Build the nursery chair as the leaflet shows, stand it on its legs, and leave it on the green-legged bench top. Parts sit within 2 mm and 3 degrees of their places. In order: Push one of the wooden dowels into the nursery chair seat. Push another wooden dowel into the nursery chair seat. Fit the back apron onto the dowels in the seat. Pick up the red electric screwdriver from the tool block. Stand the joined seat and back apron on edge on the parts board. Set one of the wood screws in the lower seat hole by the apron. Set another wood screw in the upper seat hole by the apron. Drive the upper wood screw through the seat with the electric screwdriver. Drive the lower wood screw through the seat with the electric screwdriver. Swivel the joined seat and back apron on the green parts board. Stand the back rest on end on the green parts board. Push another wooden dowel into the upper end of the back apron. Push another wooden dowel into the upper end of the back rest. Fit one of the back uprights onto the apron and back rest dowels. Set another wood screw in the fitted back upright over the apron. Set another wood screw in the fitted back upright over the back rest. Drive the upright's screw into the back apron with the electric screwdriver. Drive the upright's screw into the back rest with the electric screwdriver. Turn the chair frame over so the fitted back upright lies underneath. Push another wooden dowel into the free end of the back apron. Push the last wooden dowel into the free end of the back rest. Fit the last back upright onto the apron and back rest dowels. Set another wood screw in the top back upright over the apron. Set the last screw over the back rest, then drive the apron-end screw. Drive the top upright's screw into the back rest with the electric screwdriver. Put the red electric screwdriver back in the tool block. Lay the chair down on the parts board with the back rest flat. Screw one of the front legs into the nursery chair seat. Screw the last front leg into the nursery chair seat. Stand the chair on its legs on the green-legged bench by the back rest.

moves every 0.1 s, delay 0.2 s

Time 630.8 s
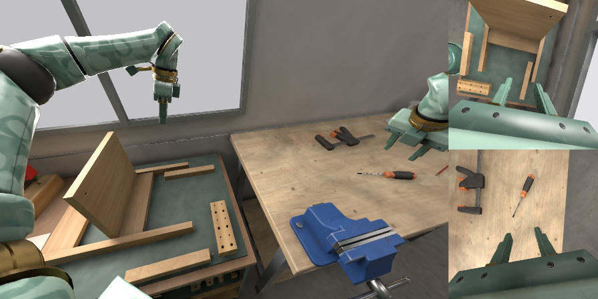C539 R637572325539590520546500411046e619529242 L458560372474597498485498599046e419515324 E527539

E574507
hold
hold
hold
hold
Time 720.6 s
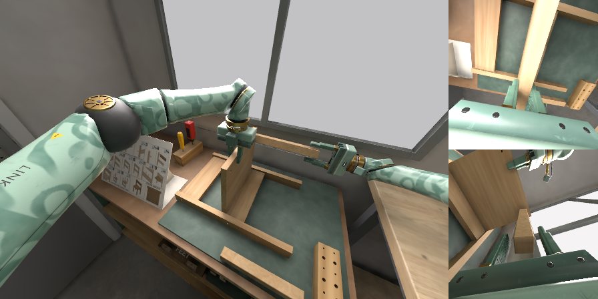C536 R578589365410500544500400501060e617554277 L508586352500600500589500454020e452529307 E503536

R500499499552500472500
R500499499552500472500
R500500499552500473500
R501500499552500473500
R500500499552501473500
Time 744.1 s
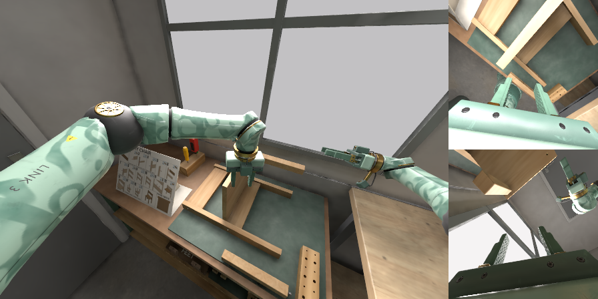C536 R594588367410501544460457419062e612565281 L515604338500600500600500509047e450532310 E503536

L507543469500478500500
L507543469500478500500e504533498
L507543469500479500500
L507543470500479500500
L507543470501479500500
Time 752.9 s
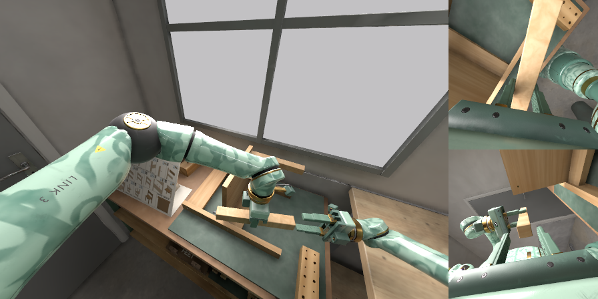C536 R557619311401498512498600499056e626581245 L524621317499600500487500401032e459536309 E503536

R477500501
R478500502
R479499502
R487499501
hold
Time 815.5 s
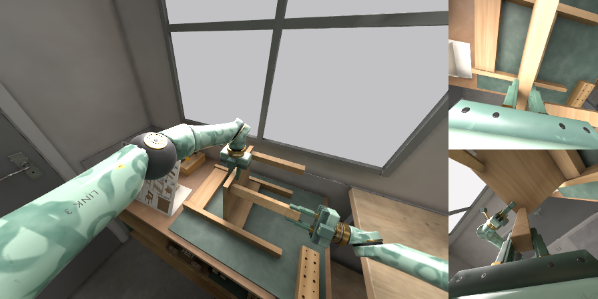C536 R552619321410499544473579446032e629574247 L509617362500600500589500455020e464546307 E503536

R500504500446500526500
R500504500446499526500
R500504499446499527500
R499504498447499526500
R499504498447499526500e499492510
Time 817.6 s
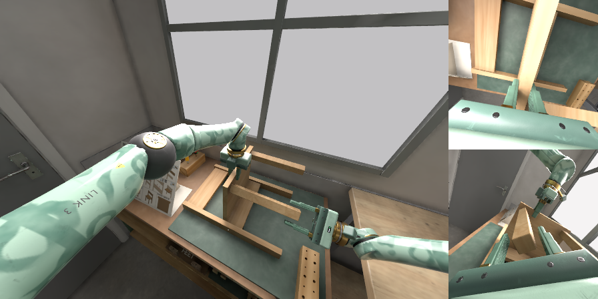C536 R553620321410500544533433567060e628562260 L509617362500600501589500455020e464545307 E503536

R500500499552500473500
R500500499553500473500
R500500499553500473500
R500500499552501473500
R500500499552501473500
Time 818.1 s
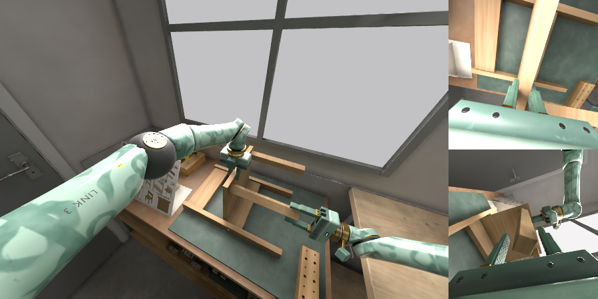C536 R552619321410500544499400498060e629565256 L509617362500600501589500455020e464545307 E503536

R500499499552500473500e501504494
R500500500553500472500
R500500500553500473500
R500500499552501473500
R500499499552501473500
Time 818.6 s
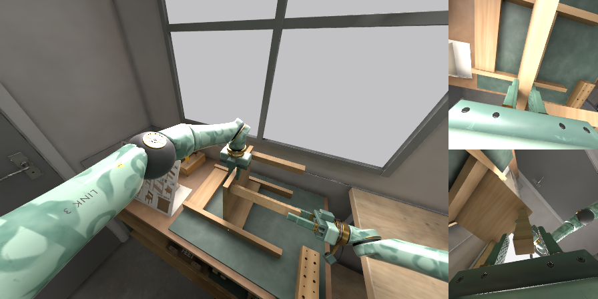C536 R552619321410500544461455420060e630569252 L509617361500600501589500455020e464545307 E503536

R500499499552500473500
R500500499553500473500
R500500499553500473500
R500500499553501473500e500505494
R500499500552501473500
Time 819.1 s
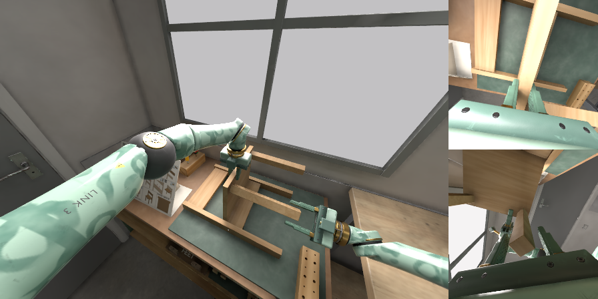C536 R552620321410500544464556426060e629573248 L509617362500600500589500455020e464545307 E503536

R500500500552500473500
R500500499553500473500
R500500499553500473500
R500499499552500473500
R500499499549500475460
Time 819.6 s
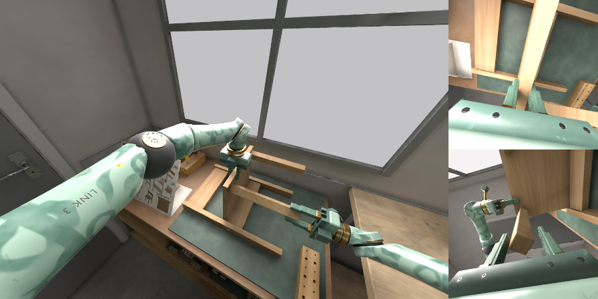C536 R553619321410500544504600509060e629576244 L509617361500600500589500455020e464545307 E503536

R500500499532500484460
R500500500512500494460
R500500500502500499490
R500500500496500502490
R500500500478500511490
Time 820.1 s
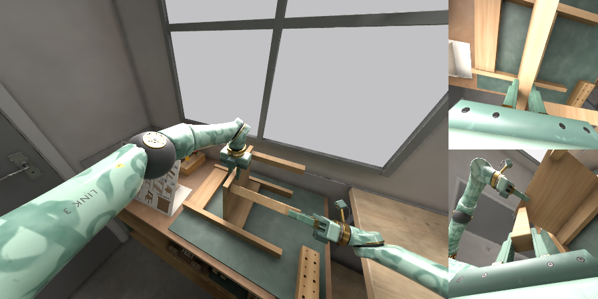C536 R553619321410500544530574560032e628580241 L509617362500600500589500455020e464545307 E503536

R500500500459500521500
R500500500449500526500e503489510
R500500501447500527500
R500501501446500527500
R500501501446500527500
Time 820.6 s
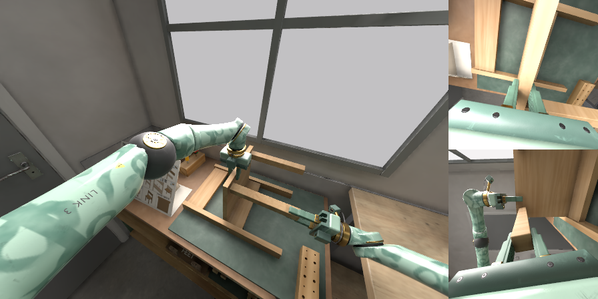C536 R552619321410500544504600509032e628578243 L509617362500600500589500455020e464545308 E503536

R500502501446500527500
R500502501446500526500
R500503501446500526500
R500503500446500527500e501491510
R500504500446500527500
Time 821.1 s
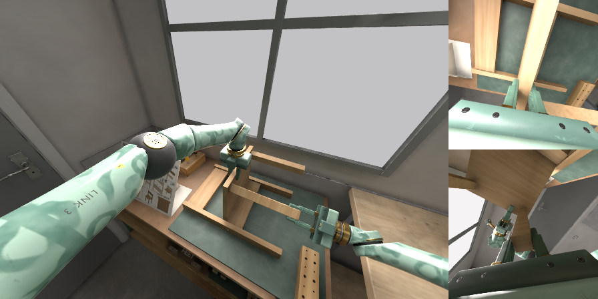C536 R552618321410499544463556426032e629573247 L509617362500600500589500455020e464546308 E503536

R500504500446499526500
R499504499446499527500
R499504499446499527500
R499503498446499527500
R499503498446499527500
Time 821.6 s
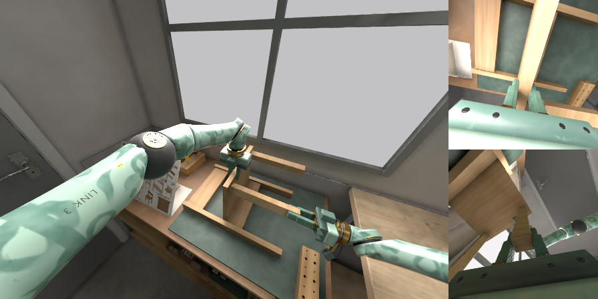C536 R553618321411499545460454420032e630569251 L509617362500600501589500455020e464545307 E503536

R498503498446499527500e499491511
R498503497446499528500
R498502497446499528500
R498501497446499528500
R498501497447499528500
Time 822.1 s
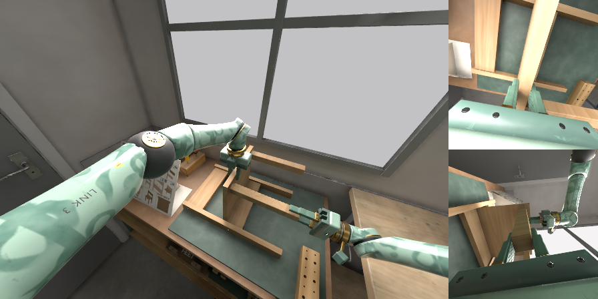C536 R553619321411500545499400498032e629565255 L509617361500600501589500455020e464545307 E503536

R498500497451499526528
R498500498468499517500
R499499498
R500499499498500502500
hold
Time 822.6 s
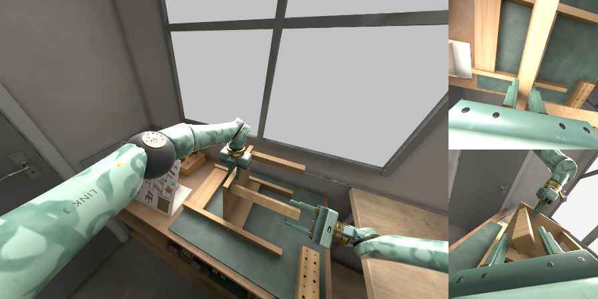C536 R552619321410500544532432566060e629562259 L509617362500600501589500455020e464545307 E503536

R500500500
hold
hold
hold
R500499499521500489500e500500499
R500499499542500478500
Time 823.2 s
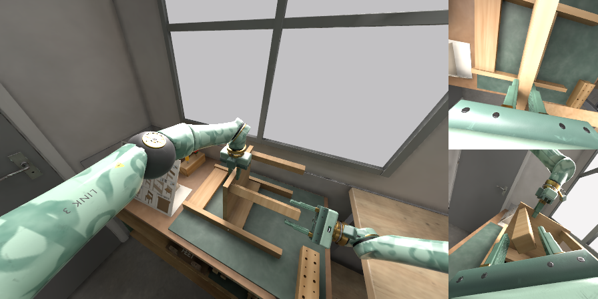C536 R552619321410500544533433566060e628563259 L509617361500600501589500455020e464545307 E503536

R501500499552501473500
R500501499552501473500
R500500499552500472500
R500499500552500472500
R500499500553500473500
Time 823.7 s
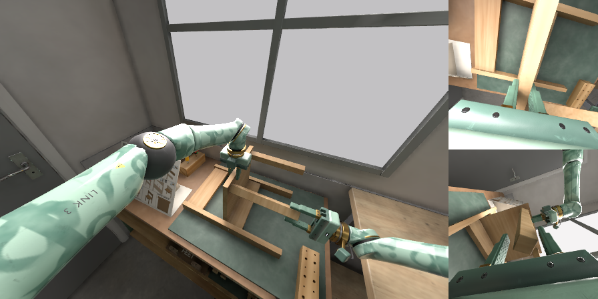C536 R552620321410500544499400498060e629565256 L509617362500600500589500455020e464545307 E503536

R500500499553500473500
R500500499552500473500
R500500499552500473500e501505494
R500500499553501473500
R500500499553501473500
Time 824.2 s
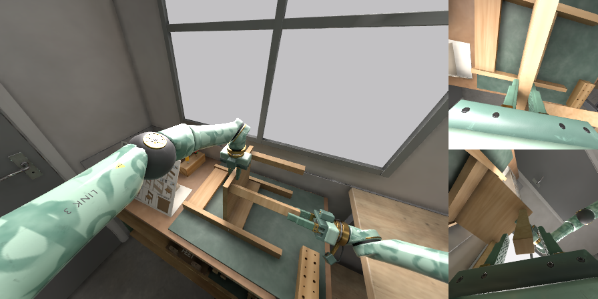C536 R552619321410500544461454420060e630569252 L509617362500600500589500455020e464545307 E503536

R500499499552500473500
R500499500552500472500
R500500500552500473500
R500500499553500473500e499506494
R500500499553500473500
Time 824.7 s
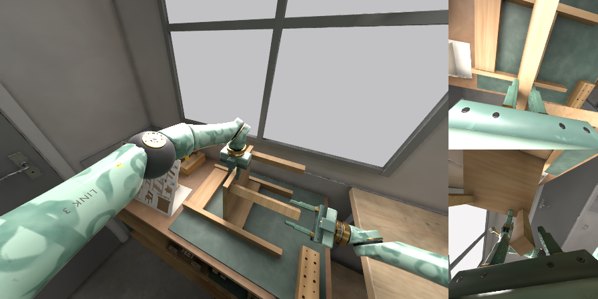C536 R552619321410501544464556426060e630572248 L509617361500600500589500455020e464545307 E503536

R500499499553500473500
R500499499552500474500
R500500499552500474500
R500500500553501473500
R500500500549501475460
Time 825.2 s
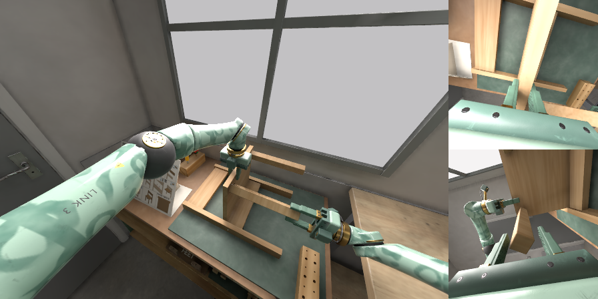C536 R553619321410500544504600508060e629576244 L509617361500600500589500455020e464545307 E503536

R499500499531500484460
R499499499512500494460
R500500500502500499490
R500500500496500502490
R500500500479500511490e502493506
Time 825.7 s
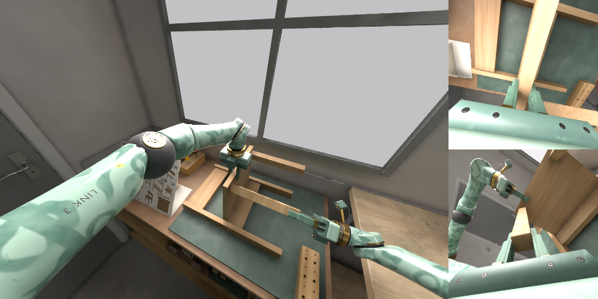C536 R552619321411500545530574560032e628580241 L509617362500600500589500455020e464545307 E503536

R500500500460500521500
R500500501449500526500
R501500501447500527500
R501501501447500527500
R501501501446500527500
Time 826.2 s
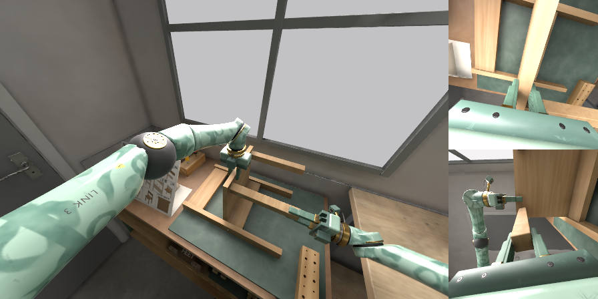C536 R552619321410500544504600508032e628577243 L509617362500600500589500455020e464545308 E503536

R501502501446500527500
R501503501446500527500
R501503501446500527500e501491510
R500503500446500527500
R500504500446500527500
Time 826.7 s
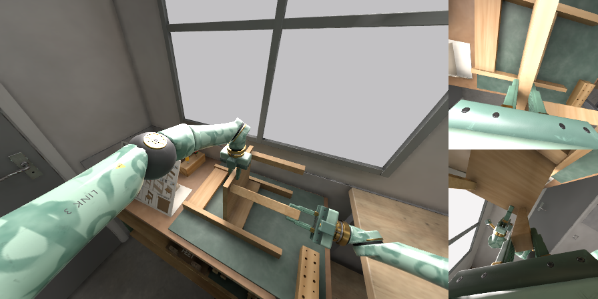C536 R552618321410500544463556426032e629573247 L509617362500600501589500455020e464545308 E503536

R500504500446500527500
R500504499447499526500
R499504499447499527500
R499504498446499527500e499492510
R499503498446499527500e499491511
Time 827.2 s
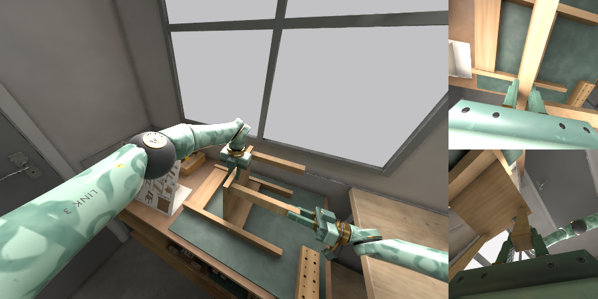C536 R553618321410500544461455420032e630569251 L509617362500600501589500455020e464545307 E503536

R499503498447499527500
R498503497447499527500
R498502497446499528500
R498502497446499528500
R498501497447499528500
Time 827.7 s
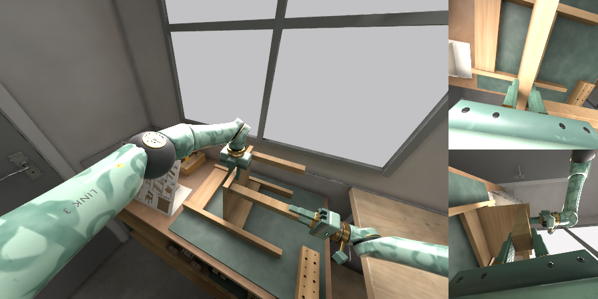C536 R553619322411500545499400498032e629565256 L509617361500600501589500455020e464545307 E503536

R498500497450499526528e498492510
R499500497468499517500
hold
R500499499498500501500
hold
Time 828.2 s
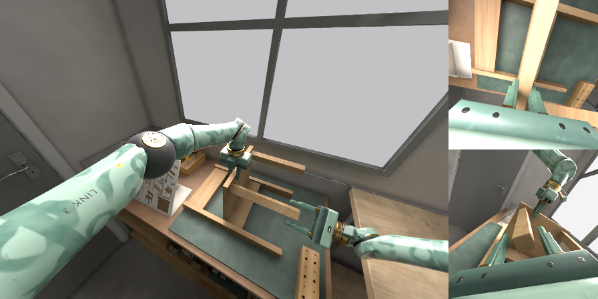C536 R553619321410500544533433566060e629562260 L509617361500600501589500455020e464545307 E503536

hold
R500500500
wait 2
R500500499521500489500
R500500499542500478500
R500500499552500473500
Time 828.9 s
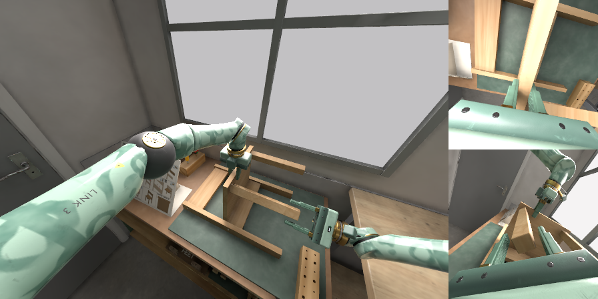C536 R553619321410500544533433567060e628562260 L509617361500600501589500455020e464545307 E503536

R500499499552500473500
R500499499553500473500
R501500499553500473500e501505494
R500500500553501473500
R500500500552501473500
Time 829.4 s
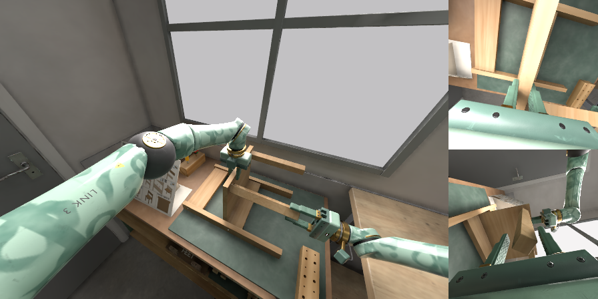C536 R552619321410500544494401488060e629566255 L509617362500600501589500455020e464545307 E503536

R500500499552500473500
R500500499552500473500
R500500499552500473500
R500499499553500473500
R500499499553501473500
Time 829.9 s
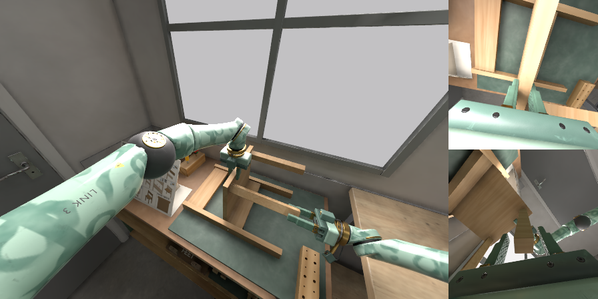C536 R552619321410500544459464416060e630569251 L509617361500600501589500455020e464545307 E503536

R500500500552501473500
R500500500552500473500e499505494
R500500499553500473500
R500500499553500473500
R500500499552501473500
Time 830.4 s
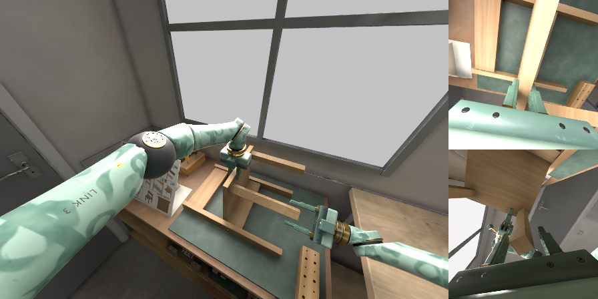C536 R553619321410501544466564431060e629573247 L509617362500600501589500455020e464545307 E503536

R500499499552501473500
R499499499553500473500e498507494
R500500499553500473500
R500500500549500475460
R500500500531500484460
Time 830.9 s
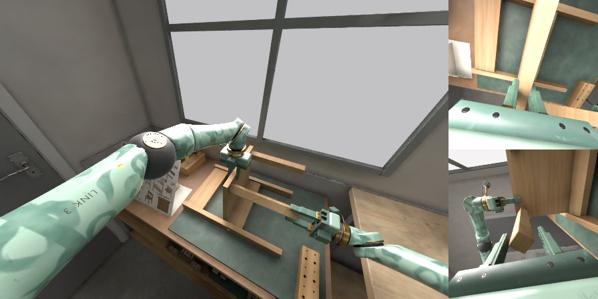C536 R552619321411500545509598518060e628577243 L509617362500600500589500455020e464545307 E503536

R500500500512500494460
R500500500502500499469
R500500500496500502500
R500500500479500511500
R500500500460500520500
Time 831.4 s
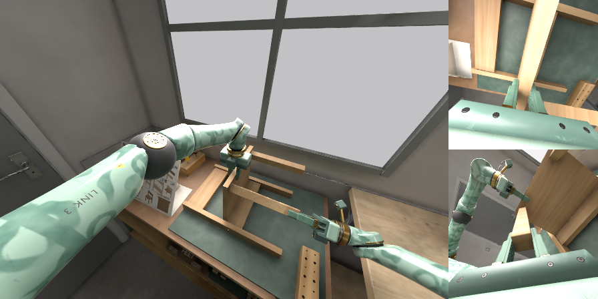C536 R553619321410500544530574560032e628580241 L509617362500600500589500455020e464545307 E503536

R500500500450500525500
R501501501448500527500
R501501501448500526500e503490510
R501501501448500526500
R501502501447500526500
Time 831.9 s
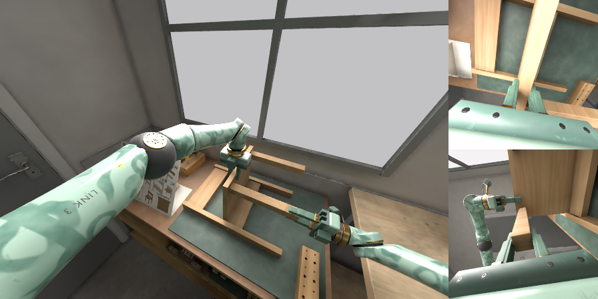C536 R552619321410500544500600501032e628577244 L509617362500600500589500455020e464545308 E503536

R501502501447500526500
R501503500447500526500
R500503500450500524500
R500504500467500516500
hold
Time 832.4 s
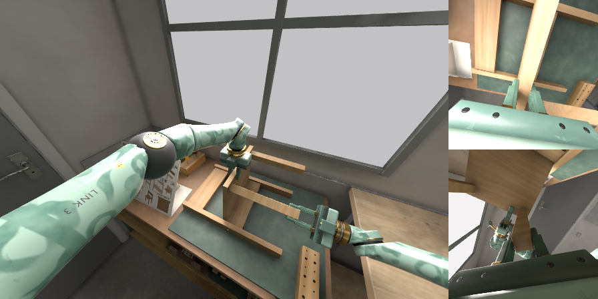C536 R552618321410500544462552423032e630572248 L509617362500600501589500455020e464545308 E503536

R500504499494500502500
hold
hold
R500504499486500506500e499498505
R500504499476500512500e500495507
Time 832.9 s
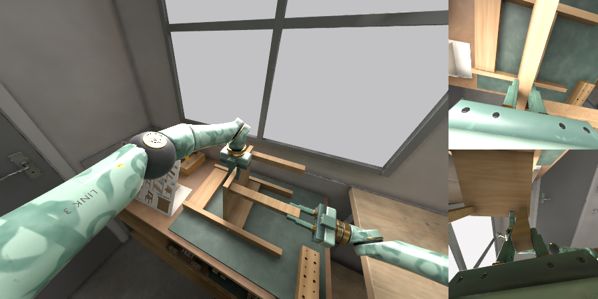C536 R553618321410500544457525413032e630571249 L509617362500600501589500455020e464545308 E503536

R500504499471500514500e500496506
R500505499471500514500e499498505
R500505499479500510500
hold
R500504499492500503500
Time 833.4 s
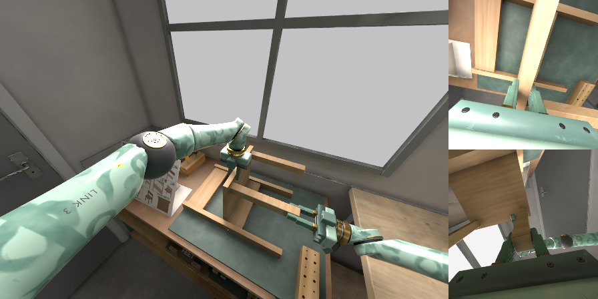C536 R553618321410500544456492411033e630570250 L509617362500600501589500455020e464545308 E503536

hold
R500504499493500503500
hold
hold
R500504499486500506500
R500504499480500510500
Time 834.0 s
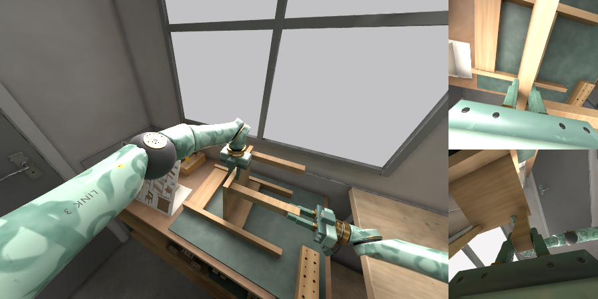C536 R553618321410500544456486411033e630570251 L509617362500600501589500455020e464545308 E503536

R500504499482500509500
hold
hold
R500502499498500500500
R500502499504500497500
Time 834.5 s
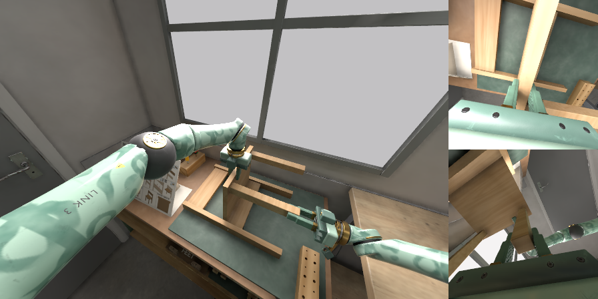C536 R553619321410500544457472414035e630569251 L509617362500600501589500455020e464545308 E503536

R500502499509500494500
R500502499511500494500
R500501499508500496500
R500500499504500498500
R500500499504500497500
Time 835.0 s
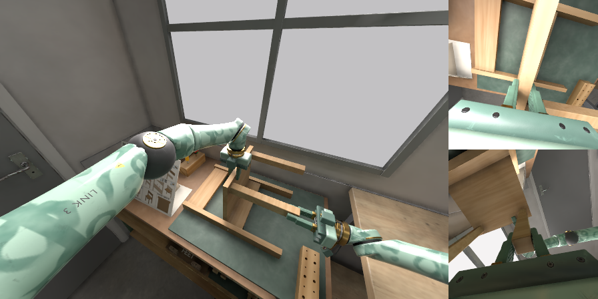C536 R553619321410500544456487411032e630570250 L509617362500600501589500455020e464545307 E503536

R500500499506500497500
R500500499507500496500
R500500499509500495500
R500500499510500495500
R500500499510500495500
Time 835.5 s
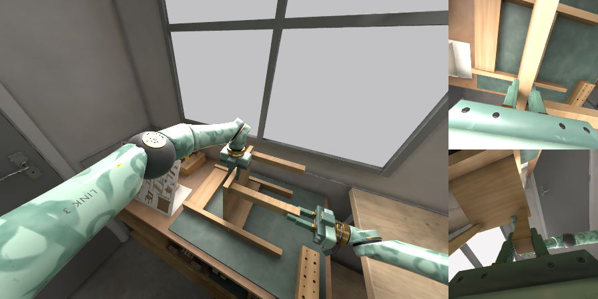C536 R553619321410500544456491411032e630570250 L509617361500600501589500455020e464545307 E503536

R500499499
R500499499507500496500
hold
hold
hold
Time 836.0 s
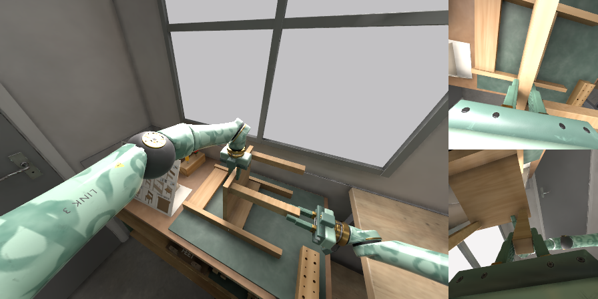C536 R553619321410500544456497410033e630571250 L509617361500600501589500455020e464545307 E503536

hold
hold
R500499499505500497500
R500499499505500497500
hold
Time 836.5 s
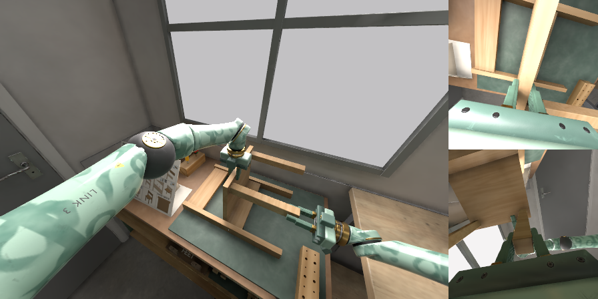C536 R553620321410500545455498410033e630571250 L509617361500600501589500455020e464545307 E503536

R500499499505500497500
hold
hold
R500499499504500498500
hold
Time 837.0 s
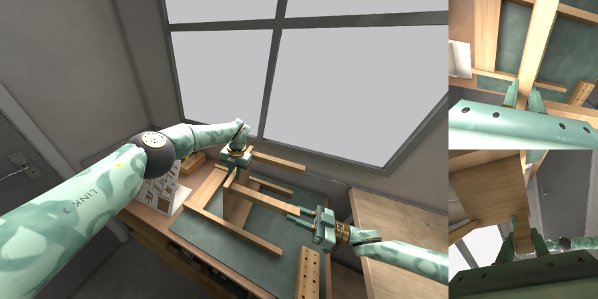C536 R553620321410501545455501410033e630571250 L509617361500600501589500455020e464545307 E503536

hold
hold
R500500499501500500500
hold
hold
hold
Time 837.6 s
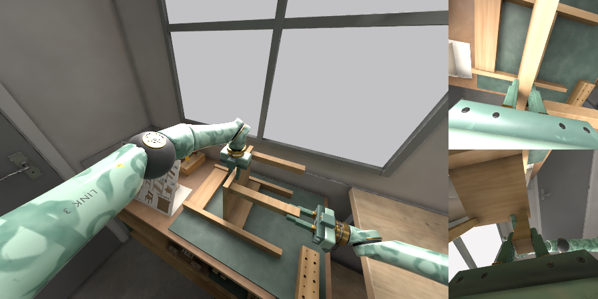C536 R553619321410500545456505411032e630571250 L509617361500600500589500455020e464545307 E503536

R500499498501500499500
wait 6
R500500499502500499500
hold
hold
hold
hold
